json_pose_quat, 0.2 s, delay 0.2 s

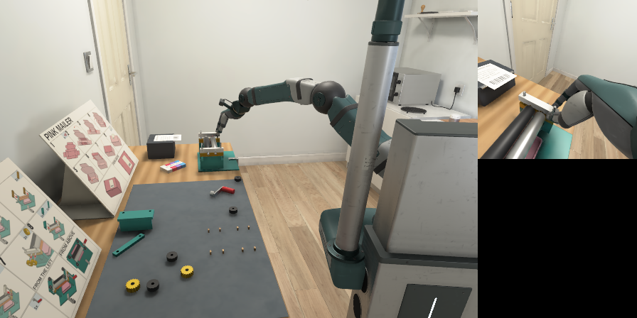R 589 576 103, -9 44 -89, 97 25 2, 2, tips 16 34 124, 16 57 126, 6 45 63. Base. Camera -685 392 527, 92 7 -39, 8 -100 1
{"arm": {"position": [0.589, 0.576, 0.103], "rotation": [0.177, -0.592, -0.772, -0.152], "gripper": 0.002, "thumb": [0.016, 0.034, 0.124], "index": [0.016, 0.057, 0.126], "middle": [0.006, 0.045, 0.063]}, "base": [0.000, 0.000, 0.000]}

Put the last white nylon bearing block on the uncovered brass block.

{"arm": {"position": [0.589, 0.577, 0.096], "gripper": 0.000, "thumb": [0.018, 0.060, 0.113], "index": [0.021, 0.032, 0.114]}}
